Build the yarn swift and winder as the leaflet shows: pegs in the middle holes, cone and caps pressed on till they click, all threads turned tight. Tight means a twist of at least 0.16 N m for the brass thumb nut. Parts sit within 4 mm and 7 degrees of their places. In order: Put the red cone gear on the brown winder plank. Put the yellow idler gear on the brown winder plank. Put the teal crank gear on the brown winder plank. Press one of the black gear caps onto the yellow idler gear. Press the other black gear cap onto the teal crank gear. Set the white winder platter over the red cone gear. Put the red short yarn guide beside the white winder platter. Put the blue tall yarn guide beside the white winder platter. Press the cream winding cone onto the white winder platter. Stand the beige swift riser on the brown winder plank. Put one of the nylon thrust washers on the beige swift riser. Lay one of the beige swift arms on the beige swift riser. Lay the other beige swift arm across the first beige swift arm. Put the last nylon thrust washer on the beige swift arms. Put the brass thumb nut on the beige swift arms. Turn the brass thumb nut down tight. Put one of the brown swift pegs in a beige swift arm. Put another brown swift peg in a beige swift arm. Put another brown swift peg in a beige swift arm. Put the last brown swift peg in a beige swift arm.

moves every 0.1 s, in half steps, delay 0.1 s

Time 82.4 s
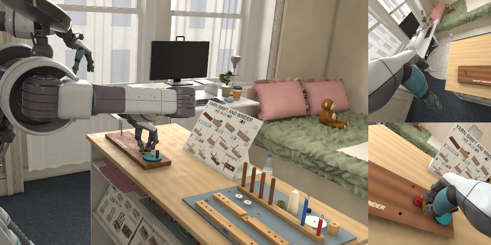C517 R467680701499600500590501545007t522544653i534570654m509573654e506592597 L378597755500600500463500407119t521514652i530370654m506370654e257541695

hold
R500496500
R500492500
hold
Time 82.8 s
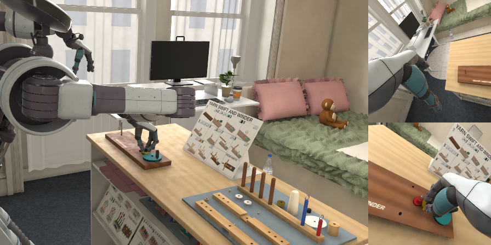C517 R467679701499600500590501545007t522544653i534571654m509573655e506592597 L378597755500600500463500407119t521514652i530370654m506370654e257541695

hold
hold
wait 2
R500502500t502514496i498493498m499492497
R500508500t502522493i498489497m499488495
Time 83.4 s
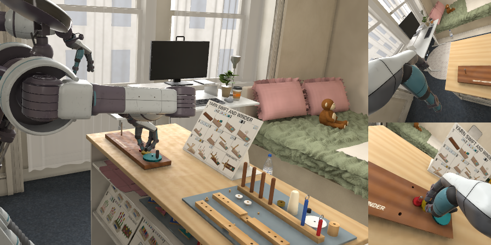C517 R467679701499600500590501545007t522544653i534571654m509573655e506592597 L378597755500600500463500407119t521514652i530370654m506370654e257541695

R500512500t503522492i498489496
R500512500
R500512500
hold
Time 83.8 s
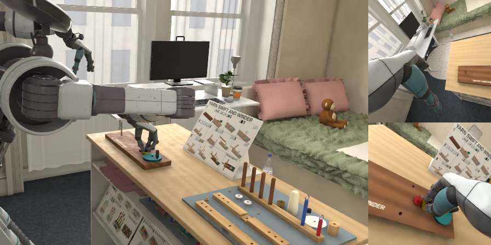C517 R467680701499600500590501545005t522546653i534569654m509573654e506593597 L378597755500600500463500407119t521514652i530370654m506370654e257541695

R502510500
R502512500
hold
hold
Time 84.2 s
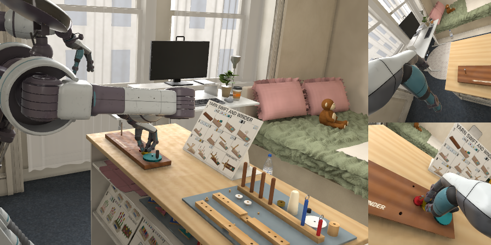C517 R467680701500600500589500545005t522546652i534569654m509573654e506593597 L377597755500600500463500407119t521514652i530370654m506370654e257541695

R502502500
Rt502516495i498493497m500491496
Rt500505499i499497499m500497499
Rt500500499i500501500m500501500
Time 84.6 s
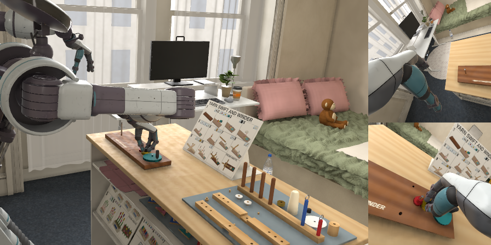C517 R467680701499600500589501545005t522545652i534569654m509573654e506593597 L378597755500600500463500407119t521514652i530370654m506370654e257541695

Rt500500499
Ri500501500m500501500
Rt501500500i500501500m500501500
Rt500498500i500503500m500503500
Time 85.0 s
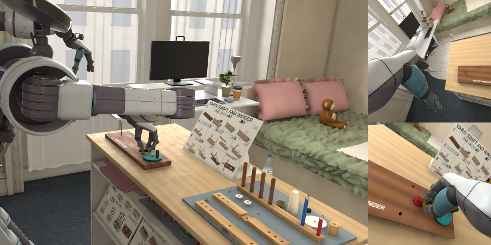C517 R467680701499600500590501545009t521543652i534571654m509574654e506594597 L378597755500600500463500407119t521514652i530370654m506370654e257541695

Rm500503500
Rt500498500i500503500m500503500
Rt500499500i500503500
Rt500501500m500502500
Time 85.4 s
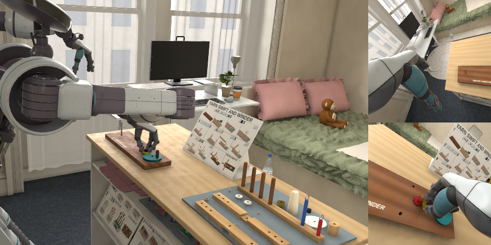C517 R467680701499600500590501545013t521541652i534573654m509577654e506594597 L378597755500600500463500407119t521514652i530370654m506370654e257541695

Rt500501500
hold
hold
R500498498m500500501
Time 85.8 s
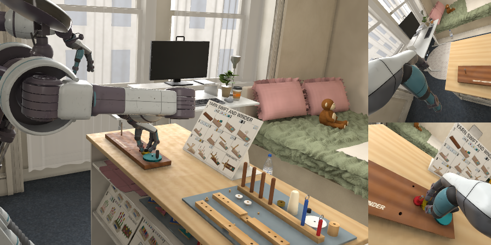C517 R467681701499600500590501545014t522542652i534574654m509578654e506594597 L378597755500600500463500407119t521514652i530370654m506370654e257541695

R500496498t500499501i500502501
R500496500t500502501i499498501m500496500
Rt500503501i499497501m500494500
Rt500505500i500495500m500494500
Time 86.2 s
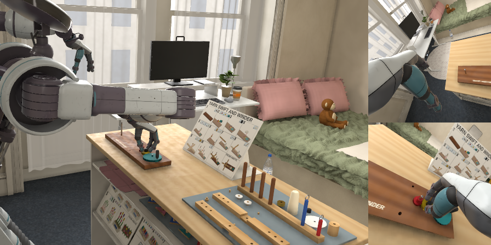C517 R467680701499600500590501545015t521541653i534576655m509578655e506593597 L378597755500600500463500407119t521514652i530370654m506370654e257541695

Rt500501500m500495500
Rt500504499i500498499m500499499
Rt501507498i499497499m500498498
Rt501511496i499496498m500497497
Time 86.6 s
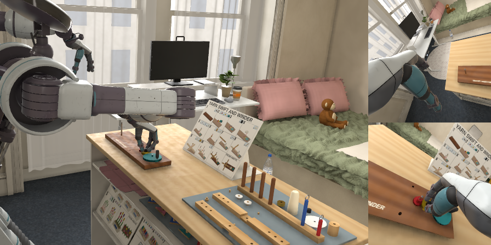C517 R467680701499600500590501545010t521542654i534572655m509573655e506593597 L378597755500600500463500407119t521514652i530370654m506370654e257541695

Rt501510497m500496498
Rt501510497i499495498m500495498
hold
hold
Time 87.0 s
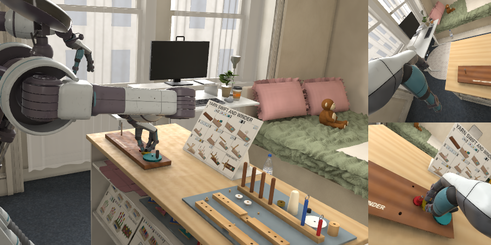C517 R467680701499600500590501545008t522545653i534572654m509573654e506593597 L378597755500600500463500407119t521514652i530370654m506370654e257541695

R500496500
R500492500
hold
hold
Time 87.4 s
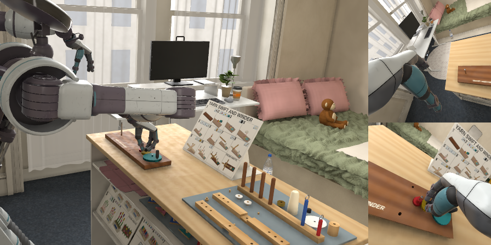C517 R467679701499600500590501545008t522545653i534572654m509573654e506593597 L378597755500600500463500407119t521514652i530370654m506370654e257541695

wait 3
R500502500t502515495i498492498m499493497
R500508500t502522492i498489496m499489495
R500512500t502523492i498488496
R500512500
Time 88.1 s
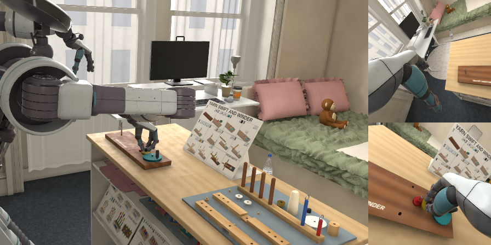C517 R467679701499600500590501545006t522545653i534571654m508573654e506593597 L378597755500600500463500407119t521514652i530370654m506370654e257541695

R502512500
R502514500
hold
hold
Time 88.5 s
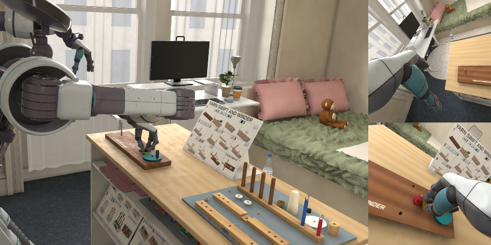C517 R467680701499600500589500545005t522546653i534570654m508573654e506594597 L377597755500600500463500407119t521514652i530370654m506370654e257541695

hold
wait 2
R502502500
Rt502517494i498493497m500492497
Rt501506498i499497499m500497499
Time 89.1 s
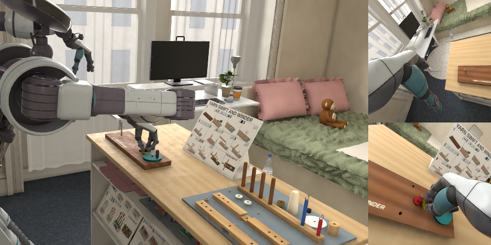C517 R467680701499600500589501545005t521546653i534570654m508573654e506594597 L377597755500600500463500407119t521514652i530370654m506370654e257541695

Rt500499500i500501500m500501500
hold
Ri500501500m500501500
Rt500500499i500501500m500501500
Rt500498500i500503500m500503500
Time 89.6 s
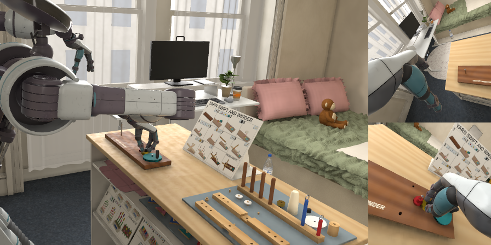C517 R467680701499600500590501545009t521543653i534572654m508574654e506594597 L378597755500600500463500407119t521514652i530370654m506370654e257541695

Rt500497500i500504500m500504500
Ri500504500
Rt500499500m500501500
Rm500498500
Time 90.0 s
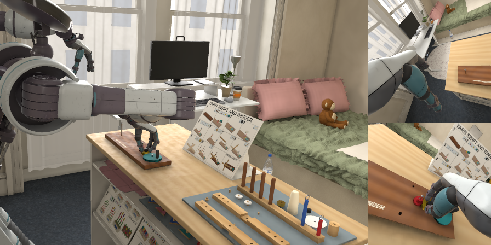C517 R467680701499600500590501545015t521541653i534575654m508578654e506594597 L378597755500600500463500407119t521514652i530370654m506370654e257541695

hold
hold
R500498500m500499500
R500496498i500501501
Rt500504501i499497501m501496501
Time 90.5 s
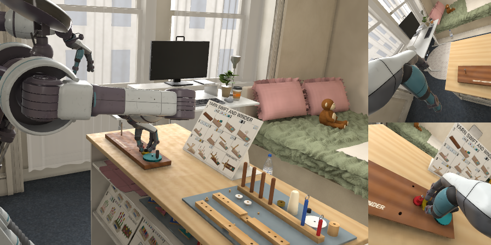C517 R467680701499600500590501545015t521541653i534576654m508575654e506594597 L378597755500600500463500407119t521514652i530370654m506370654e257541695

Rt500504500
Rt500505500i500494500m500495500
Rt500502499i500498499m500499499
Rt501506498i500497498m500498498
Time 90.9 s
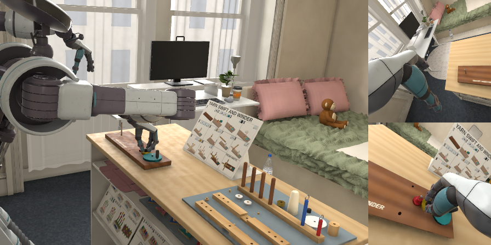C517 R467680701499600500590501545010t521543654i534573655m509572655e506594596 L378597755500600500463500407119t521514652i530370654m506370654e257541695

Rt501510497i499496498m500496498
Rt501510497
hold
hold
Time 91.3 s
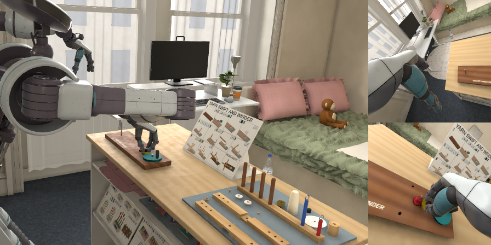C517 R467680701499600500590501545008t521544653i534573654m509572654e506594596 L378597755500600500463500407119t521514652i530370654m506370654e257541695

R500496502
R500492502
hold
hold
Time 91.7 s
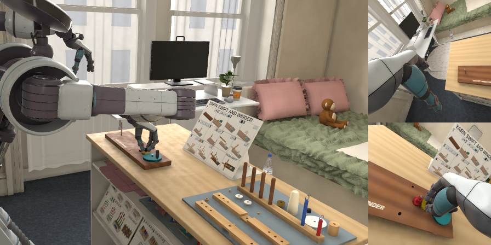C517 R467679701499600500590501545008t521544653i534573655m509572655e506594597 L378597755500600500463500407119t521514652i530370654m506370654e257541695

hold
hold
hold
R500502500t502514496i498492498m499493497
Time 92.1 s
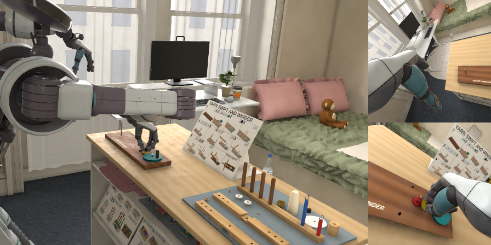C517 R467679701499600500590501545008t521544653i534573655m509572655e506594597 L378597755500600500463500407119t521514652i530370654m506370654e257541695

R500506500t503522492i498489496m499489495
R500512500i498489496
R500514500t503522492i498488496
R500514500
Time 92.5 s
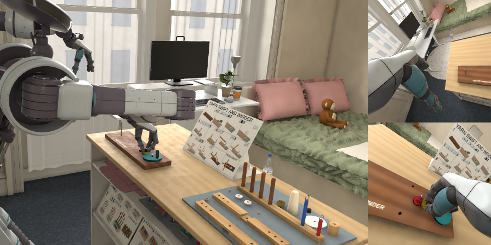C517 R467680701499600500590501545006t521545653i534572654m509571654e506594596 L378597755500600500463500407119t521514652i530370654m506370654e257541695

R500514500
hold
hold
R500512502
hold
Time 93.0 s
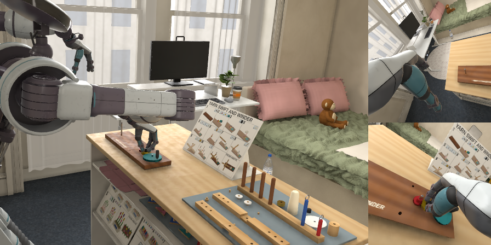C517 R467680701500600500590500544006t521545653i534572654m509571654e506595596 L377597755500600500463500407119t521514652i530370654m506370654e257541695

hold
R500514500t503525491i497488496m499489495
R500516500i497488495
R500518500t504525490
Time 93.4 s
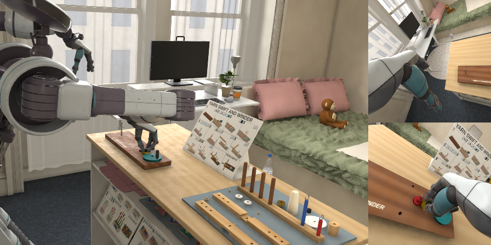C517 R467680701499600500590500544006t521545653i534572654m509571654e506595596 L377597755500600500463500407119t521514652i530370654m506370654e257541695

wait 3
R502520500
hold
hold
R502518500
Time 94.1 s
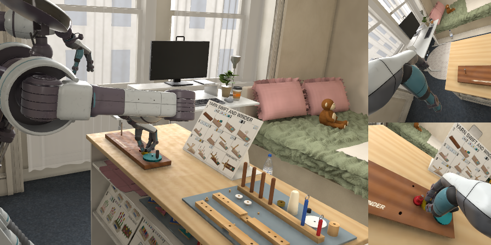C517 R467680701499600501590500545005t521546652i534572654m509571654e506595596 L377597755500600500463500407119t521514652i530370654m506370654e257541695

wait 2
R502504502
hold
R500504500
R500502500
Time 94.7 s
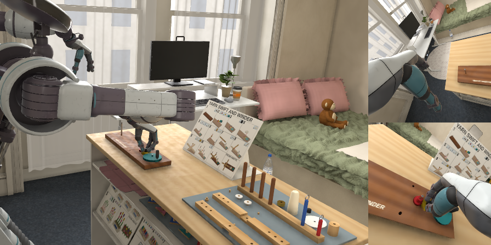C517 R467680701499600500589501545005t521545652i534572654m509571654e506595596 L378597755500600500463500407119t521514652i530370654m506370654e257541695

R500500500
R500498500
hold
hold
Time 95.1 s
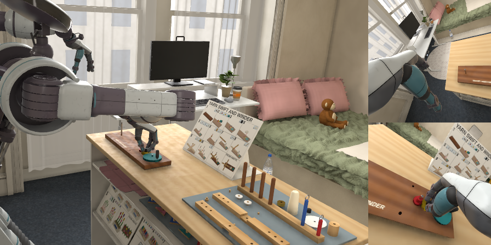C517 R467680701499600500590501545005t521546652i534572654m509571654e506595596 L378597755500600500463500407119t521514652i530370654m506370654e257541695

hold
Rt503520493i498490497m500491496
R500500502t502517495i498491498m500493497
R500496500t502514495i499492497m500494497
R500490500t502513496i499493497
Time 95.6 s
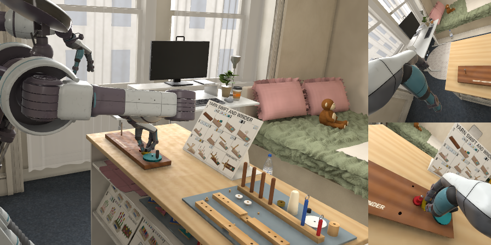C517 R467680701499600500590501545006t521545653i534572655m509571654e506595596 L378597755500600500463500407119t521514652i530370654m506370654e257541695

R500486500t502512497i499494498m500495498
R500486500t502511497
R500490500i498495499
R500496500t501510497m499495498
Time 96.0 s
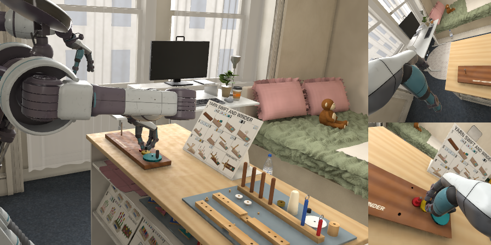C517 R467677701499600500590501545007t521545653i534573655m509572654e506594596 L378597755500600500463500407119t521514652i530370654m506370654e257541695

R500498500
Rt501509497
Rm500496498
hold
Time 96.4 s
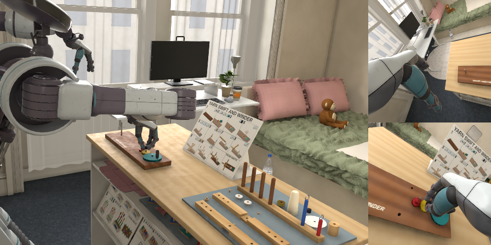C517 R467677701499600500590501545007t521545653i534573655m508571654e506594596 L378597755500600500463500407119t521514652i530370654m506370654e257541695

hold
R500502500
R500506500
R500510500
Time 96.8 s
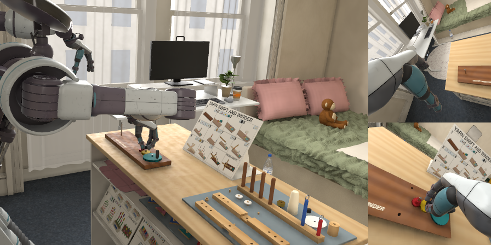C517 R467677701499600500590501545007t521545653i534573655m509571654e506594596 L378597755500600500463500407119t521514652i530370654m506370654e257541695

R500510500e500500502
R500510500e500500502
R500510500e498502502
R500510500
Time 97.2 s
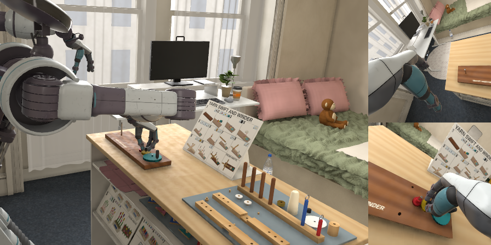C517 R467679701499600500590501545007t521545653i534573655m509571654e506594596 L378597755500600500463500407119t521514652i530370654m506370654e257541695

R500508500
R500510500
hold
R500500500
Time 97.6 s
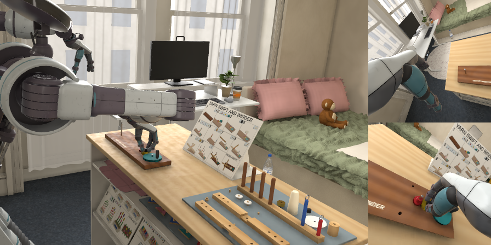C517 R467680701499600500590501545007t521544653i534572655m509571654e506595596 L378597755500600500463500407119t521514652i530370654m506370654e257541695

hold
hold
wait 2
Rm500497499
hold
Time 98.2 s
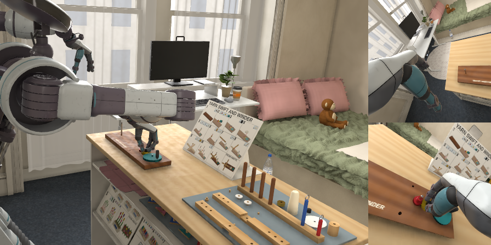C517 R467680701499600500590501545007t521544653i534573655m509571654e506595596 L378597755500600500463500407119t521514652i530370654m506370654e257541695

R500504500t501516495i499492497m500494498
R500508500
R500510500
R500512502t502518494i498491497m500493497
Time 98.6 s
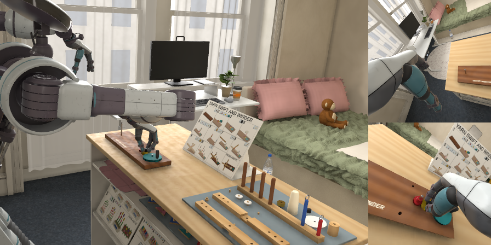C517 R467680701499600500590500545006t521545653i534572654m509571654e506595596 L378597755500600500463500407119t521514652i530370654m506370654e257541695

Rt503520493i497490496m499492496
Rt503522492i497489496m499490496
hold
R502512500m500491496
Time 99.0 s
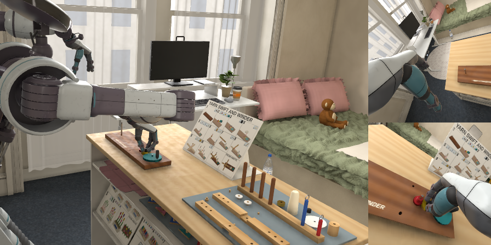C517 R467680701499600500590501545005t520545653i534572654m508571654e506596596 L377597755500600500463500407119t521514652i530370654m506370654e257541695

Rt504522492
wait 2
R502502500
Rt503517494i498492497m500493497
Rt501506498i499497499m500498499
